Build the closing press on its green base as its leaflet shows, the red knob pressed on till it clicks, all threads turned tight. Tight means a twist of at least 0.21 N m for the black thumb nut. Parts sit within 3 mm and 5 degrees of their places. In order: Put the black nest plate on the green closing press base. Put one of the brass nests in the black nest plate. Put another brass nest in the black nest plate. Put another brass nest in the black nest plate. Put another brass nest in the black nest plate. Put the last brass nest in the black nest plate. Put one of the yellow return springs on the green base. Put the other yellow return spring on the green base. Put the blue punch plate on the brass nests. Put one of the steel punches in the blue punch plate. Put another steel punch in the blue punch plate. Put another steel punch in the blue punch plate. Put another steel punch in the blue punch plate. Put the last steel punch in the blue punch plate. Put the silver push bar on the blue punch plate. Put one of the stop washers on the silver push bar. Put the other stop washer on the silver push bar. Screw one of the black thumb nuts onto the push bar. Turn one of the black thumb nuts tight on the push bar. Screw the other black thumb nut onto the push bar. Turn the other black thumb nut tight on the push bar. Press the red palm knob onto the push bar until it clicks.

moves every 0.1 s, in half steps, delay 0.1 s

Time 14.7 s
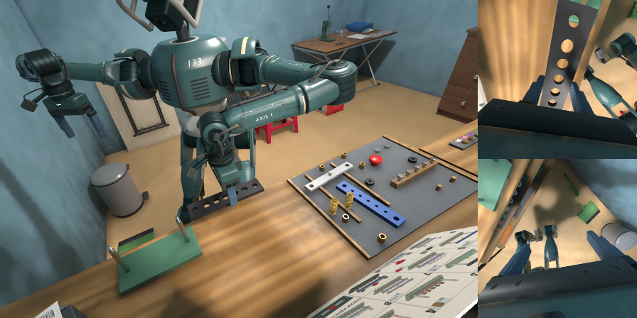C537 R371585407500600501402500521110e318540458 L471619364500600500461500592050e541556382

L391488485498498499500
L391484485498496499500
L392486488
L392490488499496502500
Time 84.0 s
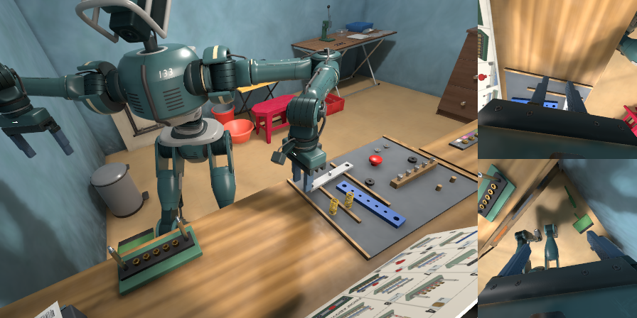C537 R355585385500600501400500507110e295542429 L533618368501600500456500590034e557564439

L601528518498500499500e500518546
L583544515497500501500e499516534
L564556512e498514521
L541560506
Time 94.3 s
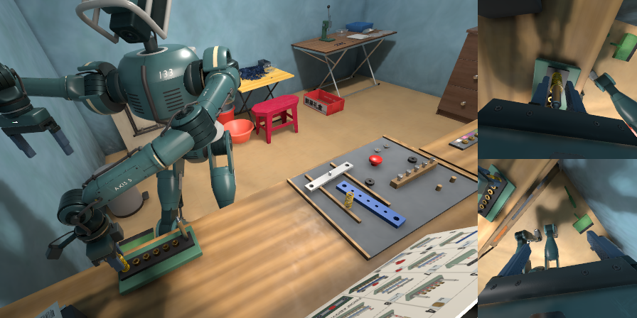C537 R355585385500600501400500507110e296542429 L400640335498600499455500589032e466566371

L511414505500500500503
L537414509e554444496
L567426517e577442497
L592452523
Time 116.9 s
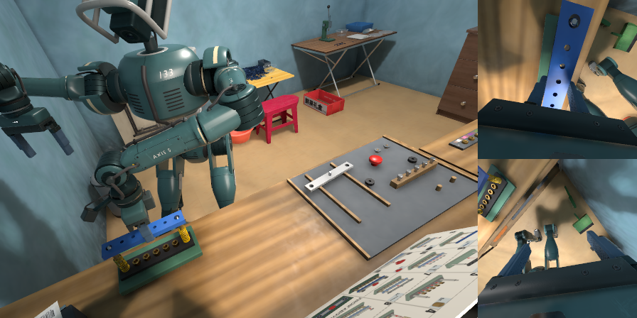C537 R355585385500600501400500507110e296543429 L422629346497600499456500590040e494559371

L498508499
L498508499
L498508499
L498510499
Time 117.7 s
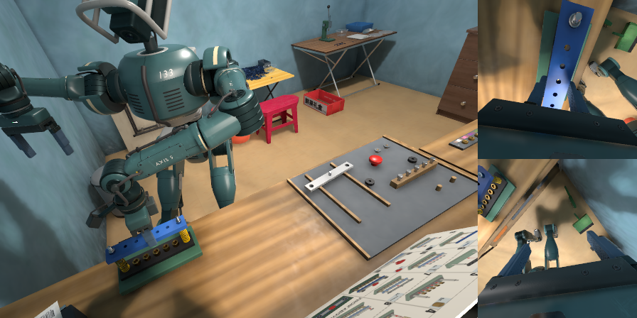C537 R355585385500600501400500507110e296543429 L422633346497600499456500590040e493562370

L498510499
L498510499
L498510499
L496506498
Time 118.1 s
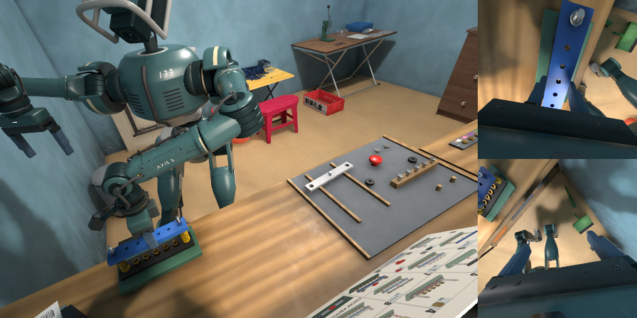C537 R355585385500600501400500507110e296543429 L422635346497600499456500590040e493563370

L496502498
hold
hold
L500498500500500500500
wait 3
L498500499500500500510
L498500499500500500509
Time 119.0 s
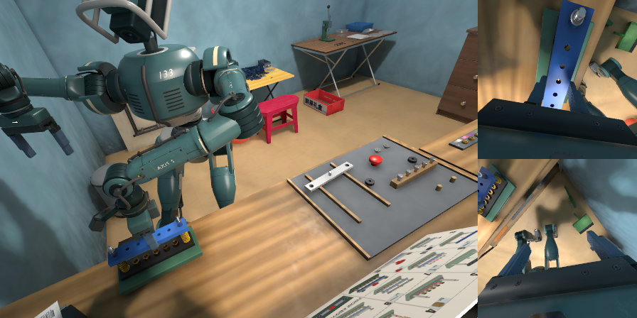C537 R355585385500600501400500507110e296543429 L422635346498600499456500590040e493563370

L500502500
L502502501
L502494501
L500474500
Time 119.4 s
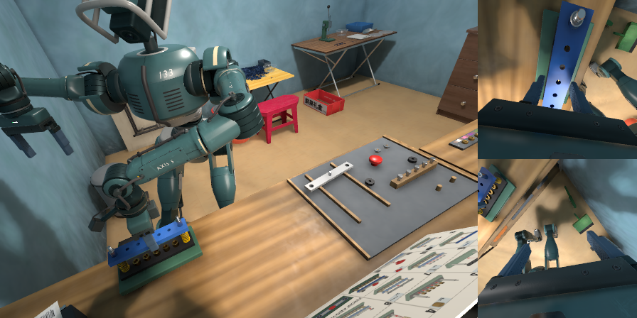C537 R355585385500600501400500507110e296543429 L422636345497600499456500590049e493563370

L502450501
L514428504
L536420508500500500478
L565434516e567460521
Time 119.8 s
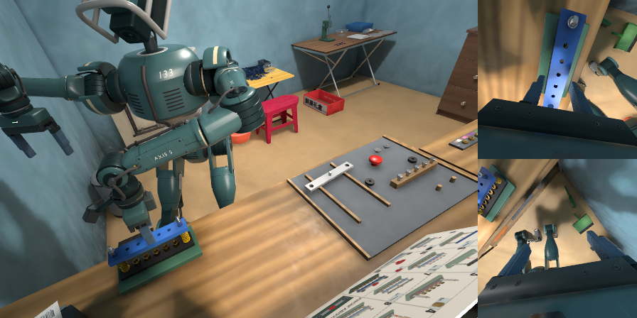C537 R355585385500600501400500507110e296543429 L424624346497600499456500590049e498557372

L588454524e589472531
L601482527e597490538
L608502527e598502545
L608512527e591508551
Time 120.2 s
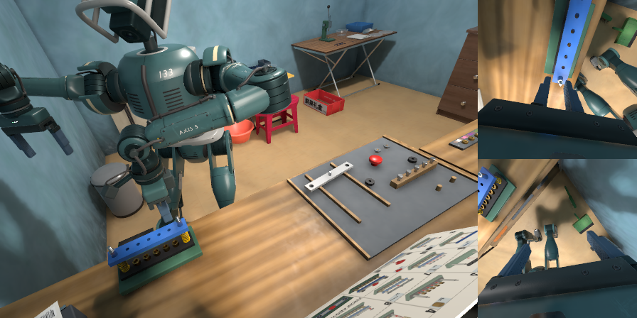C537 R355585385500600501400500507110e296542429 L443616351497600498456500590027e518553380

L609512530e588510558
L607514529e583512565
L607514529e577514571
L607514529503500499500e574514578
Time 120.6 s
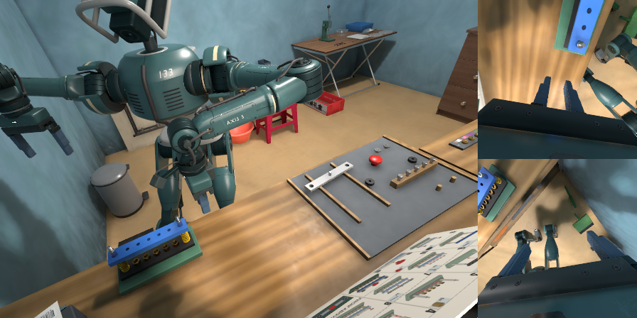C537 R355585385500600501400500507110e296543429 L466619357497600498456501590027e537556394

L607514529e566516582
L607516529e561518588
L608516527
L608514527
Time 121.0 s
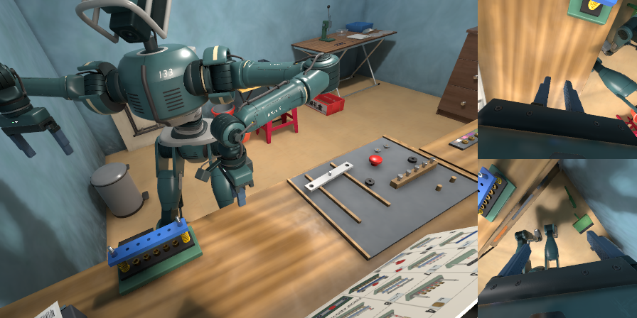C537 R355585385500600501400500507110e296543429 L489622363498600499456500590027e550560413

L608512527501502498500
L607514529
L607514529
L607514529
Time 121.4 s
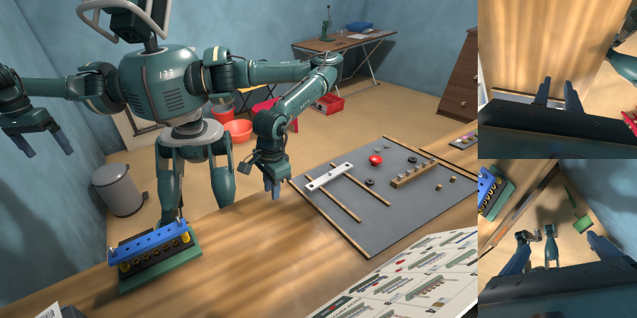C537 R355585385500600501400500507110e296543429 L512625369498600499457500590027e557564434

L606514527
L606514527
L606514527
L608514527e497514555
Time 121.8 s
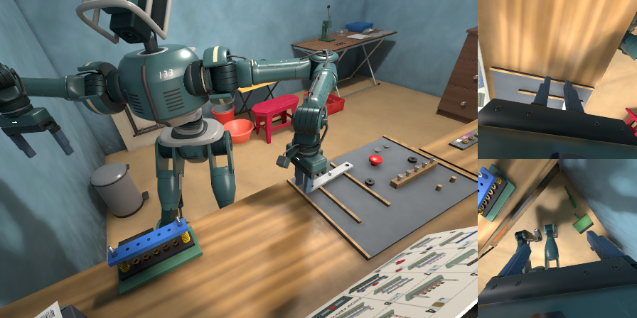C537 R355585385500600501400500507110e296543429 L535628375498600499457500590027e558566449

L607514529e497514549
L605514529e496510535
L607514529e497506529
L608514527499500497500e497502523
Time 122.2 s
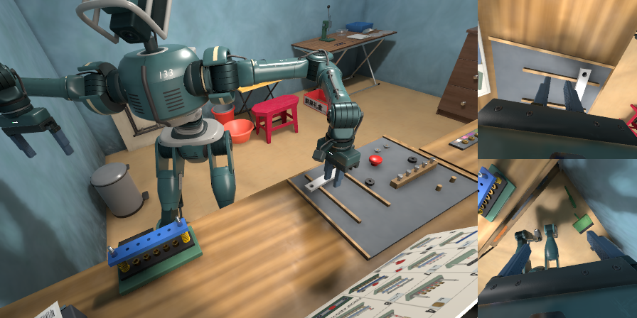C537 R355585385500600501400500507110e296543429 L558631381498600499456500590027e557569457

L608514527e499504508
L608512527
L606512527
L606514527
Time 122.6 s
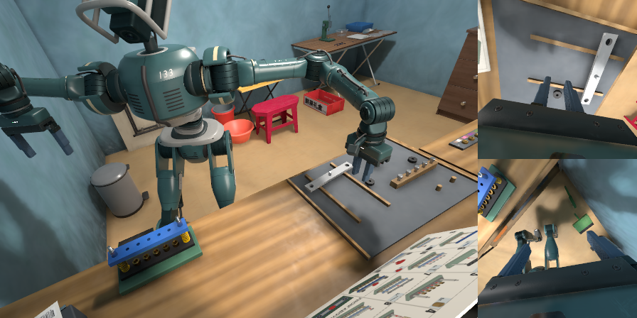C537 R355585385500600501400500507110e296543429 L581633387499600498456501590027e557569458

L604514526501500498500
L596514525
L586514523
L573514517
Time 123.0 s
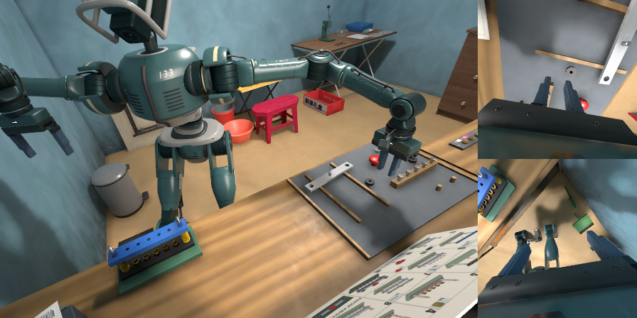C537 R355585385500600501400500507110e296543429 L602636393499600499456501590027e558568451

L557514513
L536516506
L520516504
hold
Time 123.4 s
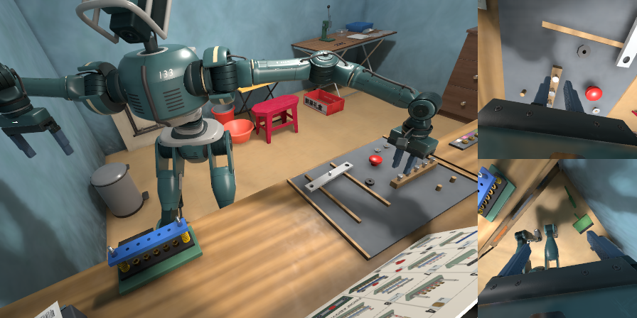C537 R355585385500600501400500507110e296543429 L612640395499600499456501590027e558567443

L502502501501500498500
hold
hold
hold
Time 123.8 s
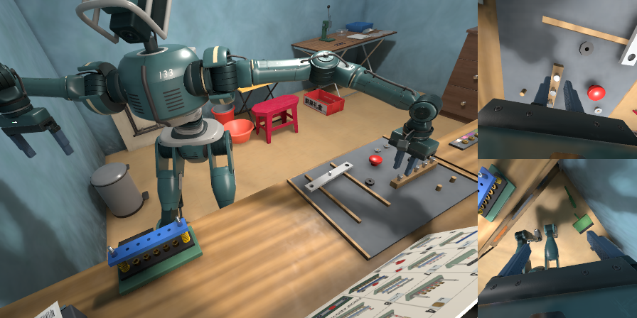C537 R355585385500600501400500507110e296543429 L613641395500600499457501590027e558567443

L501516498
L503530499
L503532499
L502526501
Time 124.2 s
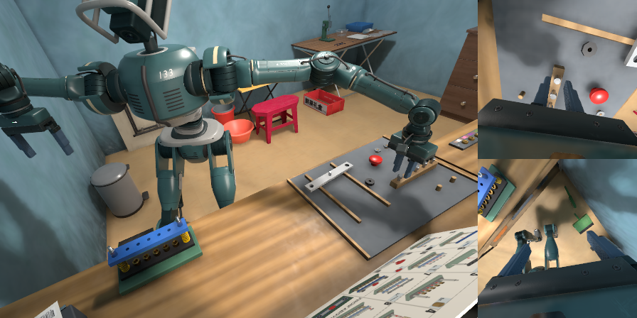C537 R355585385500600501400500507110e296543429 L613646395500600499456501590027e557567440

L500514500
hold
L500500500
L500500500500500500481
hold
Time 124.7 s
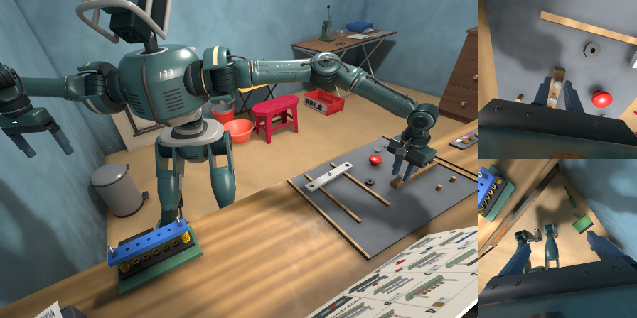C537 R355585385500600501400500507110e296543429 L613647395500600499457501590026e557567439

hold
hold
hold
hold
L500490500
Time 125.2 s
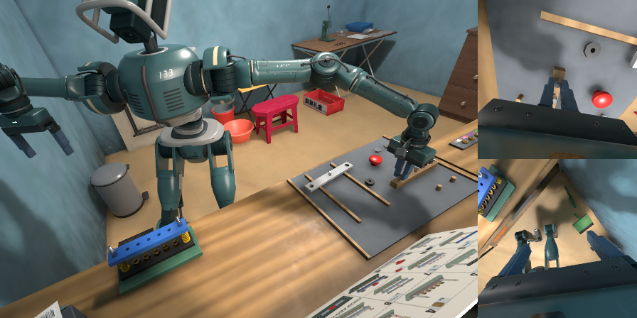C537 R355585385500600501400500507110e296543429 L613647395500600499457501590014e557567439

L500478500
L500472500
L498472499
L494470500
